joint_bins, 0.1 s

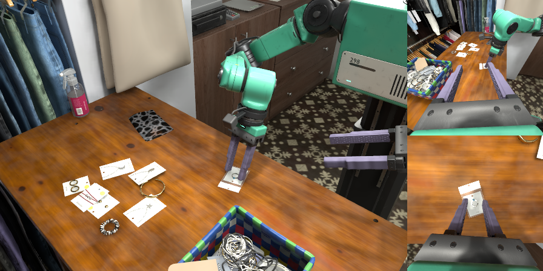R joints 22 53 -24 119 -131 95 41, 420 -197 20, 29 -2 -96, -7 -100 0, 35. L joints 8 -2 1 143 63 -100 152, 414 24 204, 32 -89 -34, -94 -34 0, 61. Torso joints 813. Camera 916 193 602, -56 -57 -60, -70 72 -2

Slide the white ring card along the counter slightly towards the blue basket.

133 129 131 132 134 136 130 127 128 128 128 128 128 128 128 195 128
